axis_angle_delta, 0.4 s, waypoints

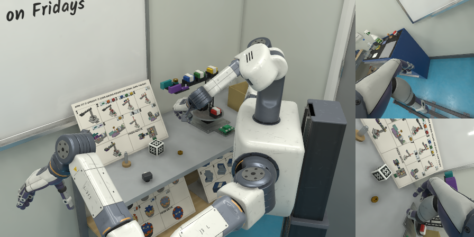R 369 -478 182, -11 -45 -89, 92 -39 9, 22, tips 15 21 124, 15 72 126, 6 44 74, -10 40 66, -21 39 59. L 599 309 332, 0 0 -100, -100 0 0, 96, tips 15 12 123, 21 -106 124, 4 -106 125, -13 -107 122, -28 -104 102. Base. Camera 121 1047 1039, 16 -86 -48, -98 -19 1

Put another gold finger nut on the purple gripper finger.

right position: 1.6 1.0 -16.9; rotation: -0.78 0.40 0.48 28.6; gripper: 2.1; thumb: 0.0 0.0 0.0; index: -0.1 0.0 0.0; middle: 0.0 0.0 0.0; ring: 0.0 0.1 -0.1; little: 0.0 0.0 0.0
left position: 0.0 0.0 0.0
